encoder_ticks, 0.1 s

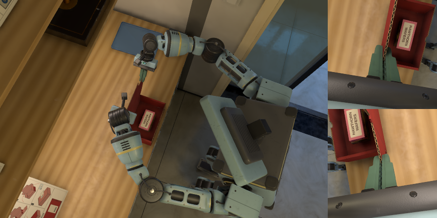R joints 109 30 -81 55 115 -84 -68, 632 -176 184, -6 55 -83, 100 5 -3, 2. L joints 118 19 -81 66 102 -81 -40, 617 47 257, 9 -40 -91, -100 -6 -7, 2. Torso joints 447. Base. Camera 367 435 1591, 7 -34 -94, -92 -38 7
3288,2388,1131,2676,3361,1093,1275,2,3387,2262,1129,2796,3214,1125,1595,2,447,0,0,2048

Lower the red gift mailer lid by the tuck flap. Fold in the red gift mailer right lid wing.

3290,2391,1132,2682,3360,1094,1280,0,3404,2303,1100,2896,3176,1188,1636,0,446,0,0,2048
